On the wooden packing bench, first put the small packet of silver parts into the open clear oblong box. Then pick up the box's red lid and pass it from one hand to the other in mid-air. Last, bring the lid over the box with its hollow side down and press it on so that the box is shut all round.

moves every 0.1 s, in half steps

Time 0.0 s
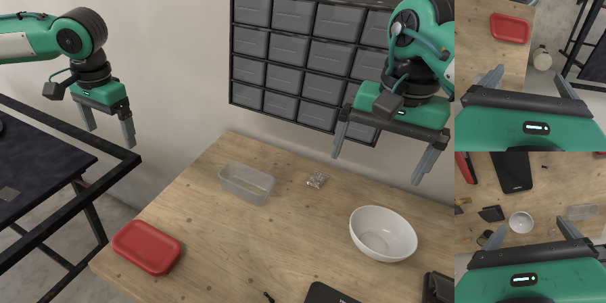C539 R559579340500600500414500552110e575538249 L437594380500600500414500551110e344551381

R498498498500500500466 L500498498
R499510510504500498500
R502528528511498495500
R502548550519496490500
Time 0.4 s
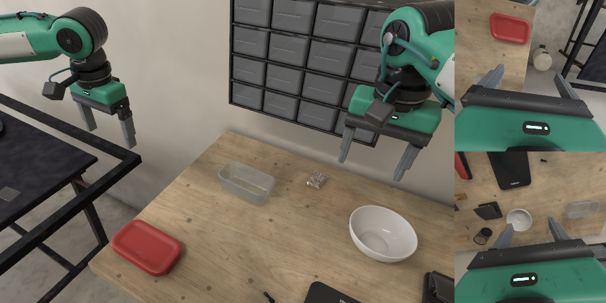C539 R560583344503600505414500551076e576539250 L437594380500600500414500551110e344551381

R502562566527496487500
R502568576528496486500
R502570578530496486500
R504570578530496486500e498532533
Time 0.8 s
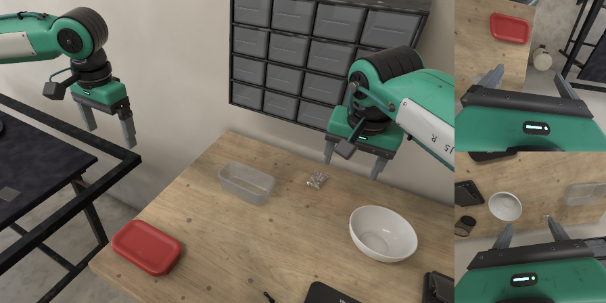C539 R561598360512596525412499548076e576545255 L437594380500600500414500551110e345551381

R504570576530496486500e496530533
R502570578530496484500 L498498496
R502568578530496484500
R504570576528494486500
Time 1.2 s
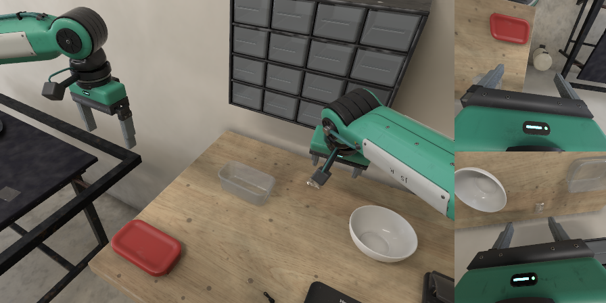C539 R562613377522587544411499545076e575552263 L437594380500600500414500551110e344551381

R505570574527496489500
R507570574525496489500
R509568571523498489500
R510566565519498490500
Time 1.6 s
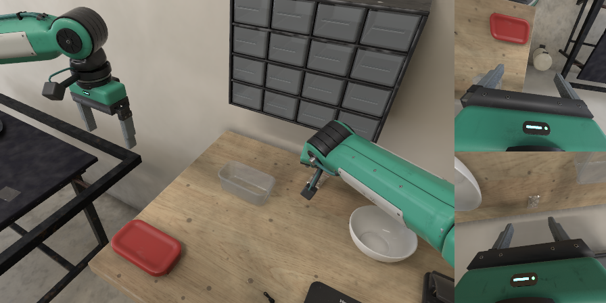C539 R564628392527577557410499543076e572562272 L437594380500600500414500551110e344551381

R512564561515498492500
R513562557513498494500
R513562555511498495500
R515560551
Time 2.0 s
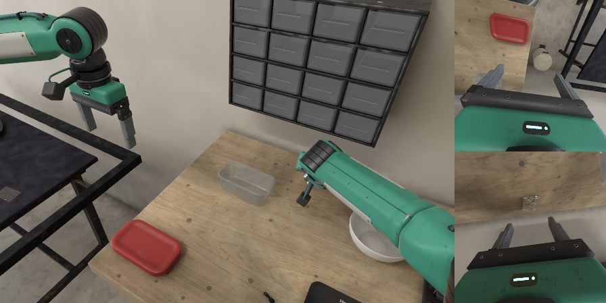C539 R567642405529571564409500541076e567573281 L437594380500600500414500551110e344551381

R514554547506500497500
R513546539
R509534527504500499500
R508518515
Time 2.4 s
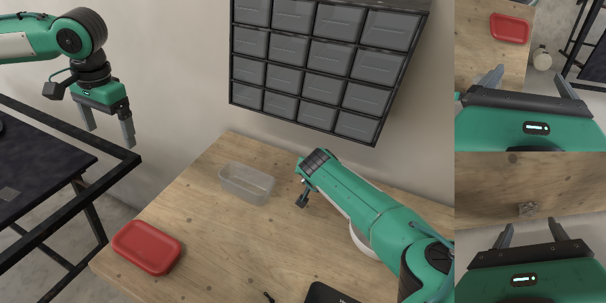C539 R569651412529570565409500541076e561580288 L437594380500600500414500551110e344551381

hold
hold
hold
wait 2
R498496496
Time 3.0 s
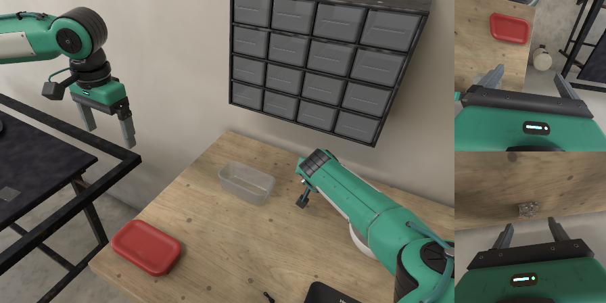C539 R570652413530570565409500542076e561581289 L437594380500600500414500551110e344551381

hold
hold
R501498496
hold
R502502498
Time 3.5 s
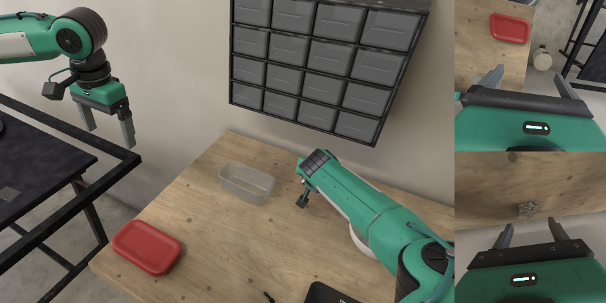C539 R570651413530570565409500542076e561581289 L437594380500600500414500551110e344551381

R505512505
R510522513
R510528513
R507524507
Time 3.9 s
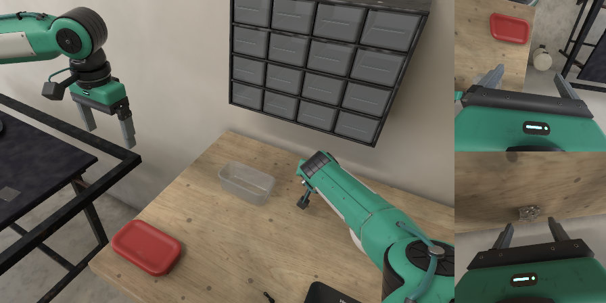C539 R571656415530570565409500541076e558584291 L437594380500600500414500551110e344551381

R502520502
R500516498
R499508496
R499500496
